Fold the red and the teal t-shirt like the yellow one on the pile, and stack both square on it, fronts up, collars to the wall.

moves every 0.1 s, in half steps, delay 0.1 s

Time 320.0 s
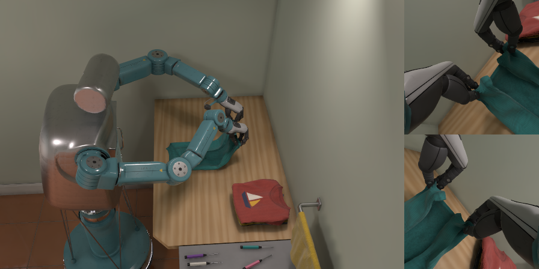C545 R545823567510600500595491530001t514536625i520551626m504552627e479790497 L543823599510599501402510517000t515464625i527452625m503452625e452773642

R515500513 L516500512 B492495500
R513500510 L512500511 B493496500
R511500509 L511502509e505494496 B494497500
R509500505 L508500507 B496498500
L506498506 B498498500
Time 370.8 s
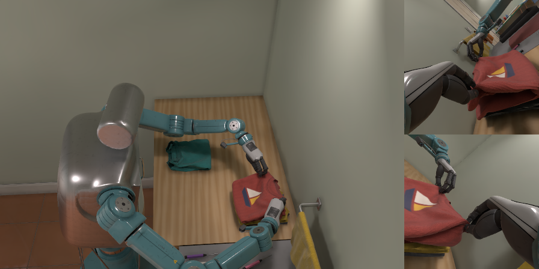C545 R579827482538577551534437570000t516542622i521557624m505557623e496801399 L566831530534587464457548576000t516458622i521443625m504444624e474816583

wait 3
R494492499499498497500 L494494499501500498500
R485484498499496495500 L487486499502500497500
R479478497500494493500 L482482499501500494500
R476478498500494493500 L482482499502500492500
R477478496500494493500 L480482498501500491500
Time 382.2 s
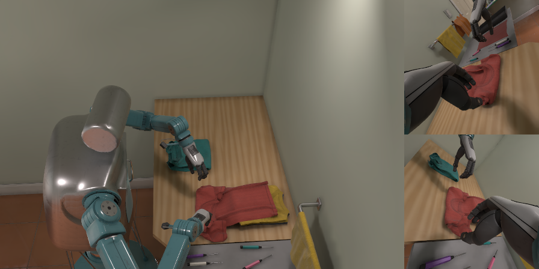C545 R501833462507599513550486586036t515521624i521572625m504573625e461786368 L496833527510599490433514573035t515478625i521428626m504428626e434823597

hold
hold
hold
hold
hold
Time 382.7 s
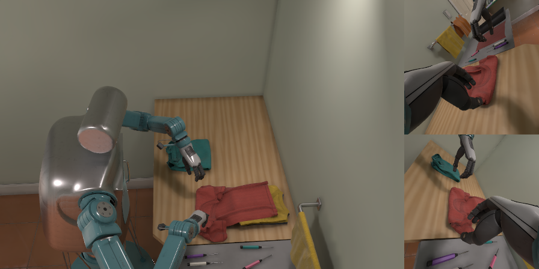C545 R501833462507599513550486586036t515521624i521572625m504573625e460787367 L496833527510599490433514573035t515478625i521428626m504428626e434823597

hold
R504500505500496500500 L510500499500504500500i500499500
R508500509498490499500 L519500495502508501500t500501500m500499500
R514502512497486501500 L527502493502510501500
R514504512497486501500 L529504494502512501500t501502500i500499500
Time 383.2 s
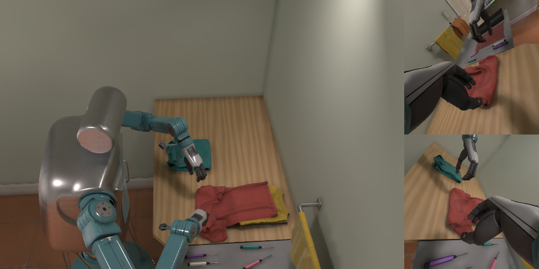C545 R503833464506599512545487588036t515521624i521572625m504573625e463787369 L499833526509599490436513576037t515479625i521427626m504427626e437822596

R513506514497484501500 L529508494502514501500
R513508514497482501500 L530510492502514501500i500499500m500498500
R513512514497482501500 L530512492503516502500t500501500
R513514514497480501500 L530514492503516502500t500501500i500499500
R512516516497480501500 L528516491502516501500
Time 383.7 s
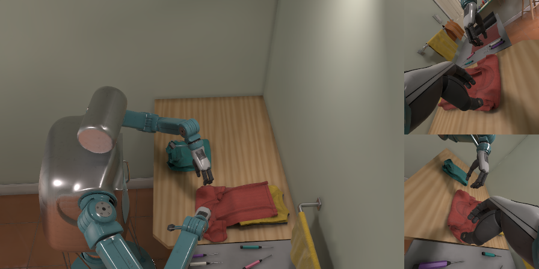C545 R506836467503599510530489595036t515521624i521572625m504573625e469790374 L507836524506599491447510584040t515480625i521426626m504425626e445820592

R512518516497480501500 L527520493502516501500t500502500i500498500m500499500
R510522515497480501500 L525522493503516502500
R509522512497480501500 L521522491503516502500
R509524512497482501500 L518522492502516501500
R507524511497484501500 L516524493502514501500
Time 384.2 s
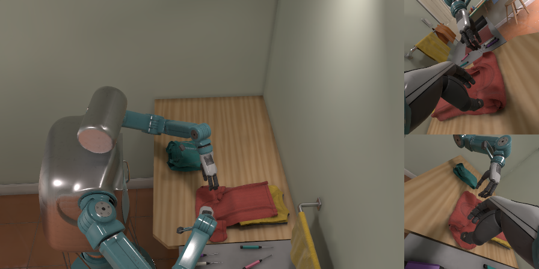C545 R508841471501600508513492599036t515521624i521572625m504573625e474793380 L513842522503600493460508591043t515482625i521424626m504424626e450819588

R506528510498488499500 L513526494502508501500
R504532509 L510530494
R502536508 L507532495
R501536505 L506530497
R501524503 L504518498
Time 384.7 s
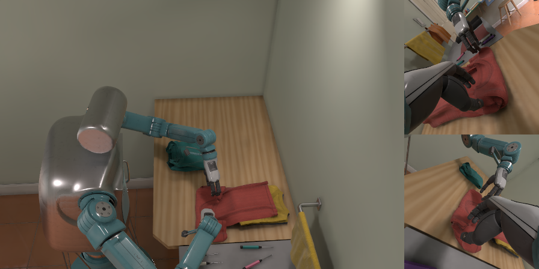C545 R509850473501600507507493599036t515521624i521572625m504573625e475797383 L516849521502600494463507593043t515482625i521424626m504424626e451821585

hold
hold
hold
R500504500 L500504500
R500510500 L500508500
R500514500 L500512500
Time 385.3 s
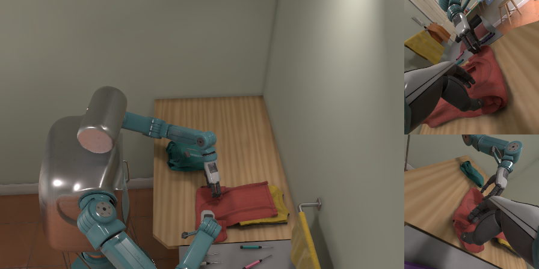C545 R509851473501600507507493599036t515521624i521572625m504573625e475798384 L516850521502600494463507593043t515482625i521424626m504424626e451821585

R500516500499500502500 L500514500t500499500i500501500
R498516499 L499514502
R498512499 L499512502
R500506500 L499506502501500498500
L500502500
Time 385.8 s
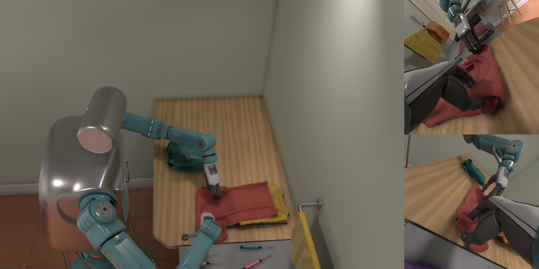C545 R509855473500600507508493599036t515521624i521572625m504573625e475799384 L516853521502600494463507593042t515481624i521425626m504424626e450822585

hold
Lt500501500
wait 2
Rt500502500i500499500m500499500 Lt500498500i500502500m500503500
Rt501503500m500500501 Lt500496499i500504499m500503499
Rt501508499i500496500m500498500 Lt500499500i500502500
Rt500501500i500498500m500498500 Lt500496499i500503499m500502499
Rt500505499i500497499 Lt500500501i500501500
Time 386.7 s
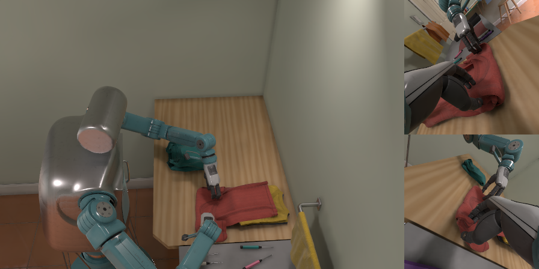C545 R509855473500600507508493599030t515526624i521570625m504572625e475799384 L516854521503600494463507593037t515480624i521428625m504427625e450822585

Rt500498500i500499500 Lt500499500m501500500
Rt500501500 Lt500495500i500504500m500502500
Rt500506499i500496499m500498499 Lt500497500i500501500
Rt501514497i500491498m500495499 Lt500493499i500503500
Rt500498500i500500501m500500501 Lt501488497i500507498m500504499
Rt500498501i500502501m500500501 Lt501487497i500508498m500504499
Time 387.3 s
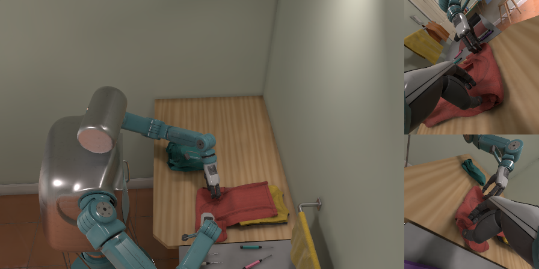C545 R509855473500600507508493599016t516534622i521564624m504568624e475799384 L516854521503600494463507593028t515474624i521431625m504430625e450822585

Rt500502500i500498500m500498500 Lt500493499i500505499
Rt501510498i500494498m500496499 Lm500502500
Rt501515496i499490497m500494498 Lt500496499i500503500m500503500
Rt501512497i499492498m500495499 Lt500495499i500504500m500504500
Ri500494499m500496499 Lt501491497i500507498m500505499
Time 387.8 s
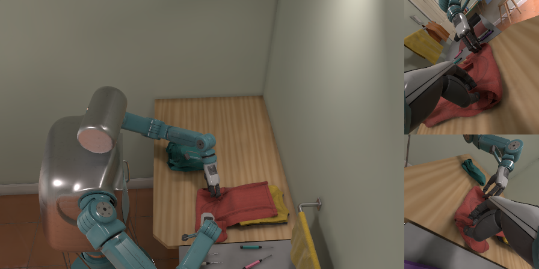C545 R509855473500600507508493599006t516541621i521559623m504564624e475799384 L516854521503600494463507593012t516464622i521439624m504435624e450822585

Rt500506498i500495499m500497499 Lt501491497i500507498m500505499
Rt501507497i500494498m500497499 Lm500504499
Ri500493498 Li499505499
Rt501507498m500497500 Lt500493499i499506499m500502500
Lt500493498m500502500
Rt501508498i499492498 Lt500492498i500507498m500503500
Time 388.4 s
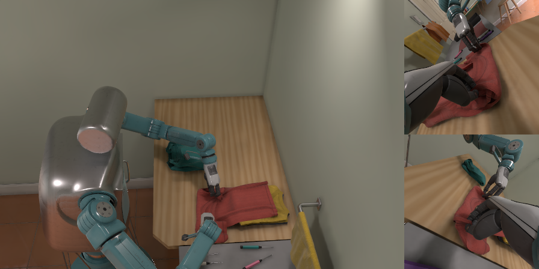C545 R509855473500600507508493599001t516543621i521559624m504559624e475799384 L516854521503600494463507593002t516459621i521442624m504441624e450822585

Rt501508497m500498499 Lt501491497i500509497m500504499
Ri499491497m500497499
Rt501509497
Ri500491497 Lt500490496i499509497m500503499
hold
Rt501510496i500490497m500497500
Li500510497
hold
Rt501511496i499489496m500497499 Lm501503499
Lt501489496
hold
Rm500497499 Li499510496
Lm500503499
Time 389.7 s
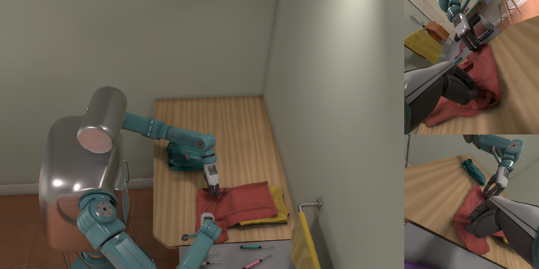C545 R509855473500600507508493599000t516543622i521558625m504556624e475799384 L516854521503600494463507593001t516459622i521443625m504443624e450822585

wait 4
R497496501500500496500 L496492500499500497500m500503499
R496492500500500493500 L490484497500502493500
R494490499501500491500 L486480497501500491500
R492488498501500489500 L485478498501500489500m500503499
R489488499502500488500 L482476499501500489500
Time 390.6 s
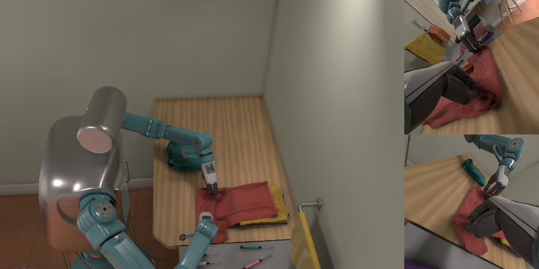C545 R508853473506600507507492599000t516543622i521558625m504556624e473799382 L514850520509599494464509593001t516459622i521443625m504444624e447822587

R489488499502500488500 L479476497501500489500t501488496
R488488498502500488500 L477476496502500488500
R487486499502500488500e490488485 L474476497501502487500i499511496m500503499
R485486498501498487500 L472478496501504487500
R483486497501496487500 L470478497501504489500
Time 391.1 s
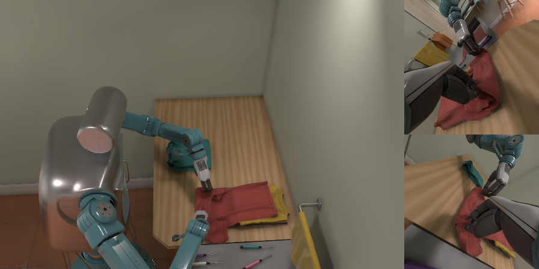C545 R506849473518598509505490599000t516543622i521558625m504556624e471796378 L508843520520598495466512593000t517458623i521442625m504444624e443823591

R481488496500494488500 L471480495503504490500i499512496m500503499
R483488497500494488500 L468482496503506490500t500488495
R482490499500494488500 L468486496503506490500
R483492497501496491500i499488496 L470486497503504490500m501503498
R483492497501496491500 L472488496502504492500t501487495
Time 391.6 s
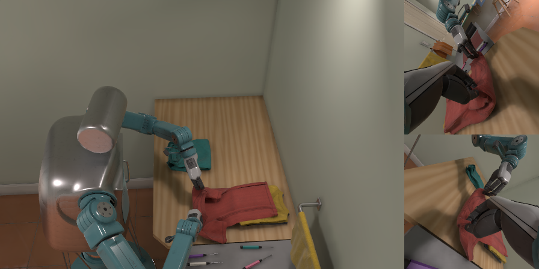C545 R501846472528596510500489599000t516543622i521558625m504556624e467795375 L500839519529596497471512595000t516459623i521442625m504445624e439823594

R485494498500496493500 L476492498501504494500
R491496499t501512496m500497499 L485496498m500503499
Rt501512495 L496498500
L500500500500500500500
Rt501513495 Li499512495
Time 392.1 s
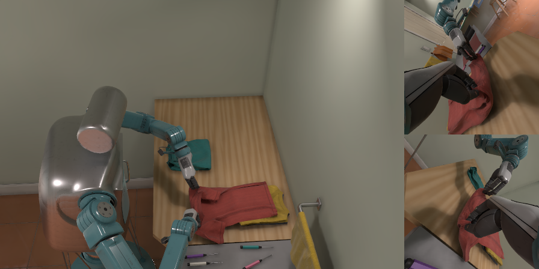C545 R500845472531595511498490599000t516543622i521558625m504555624e466795374 L497837518532595497473512595000t517458623i521442625m504445624e437823595

Ri499487495
hold
hold
R497500498500498496500m500497499 L496500500502502497500
R492500498500496493500 L491500499504504493500
R489502499499494490500 L488502498505506491500
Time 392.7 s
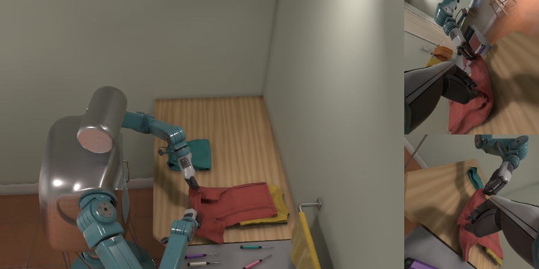C545 R499845472533594511496490599000t516544623i521558625m504554624e466795374 L496837518535594498475512596000t516458623i520442625m504445624e437823595

R489502499499492490500 L488504498505506491500
R488502498497492489500 L483504497504508489500
R484500496498492487500 L480504498504508489500
R483502497498492487500 L480508498506508490500
R483502497498492487500 L479510500507508488500
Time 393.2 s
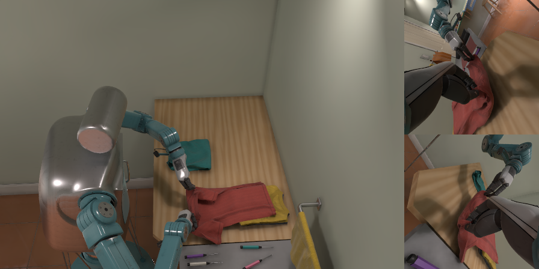C545 R496846471542590512488492599000t516544623i521558625m504554624e463795372 L492839518543590499482509598000t516458623i520442625m504445624e433823597

R481504496496492486500 L476512498506508485500
R480504495497490485500 L474512497506510485500
R480504495497490485500 L473514498507510488500
R480504495498490487500 L473516498507510488500
R477506496498492487500 L473518498507508488500
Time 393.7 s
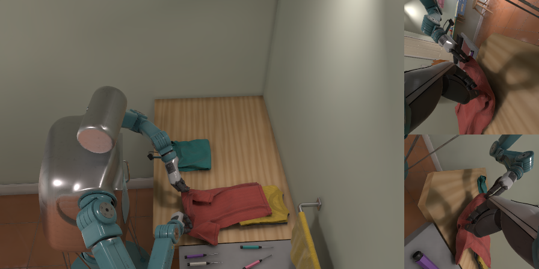C545 R491846470552584514479497598000t516544623i521558625m504554624e460796370 L486842517554584501491505599000t517458623i520442625m504445624e426824599

R477510496496492486500 L473520498507508488500
R479516497496492486500 L473526498507508488500
R480522498495492488500 L473532498507508488500
R481526496495492488500 L473534498508508491500
R480526495497494489500 L475534499508506491500
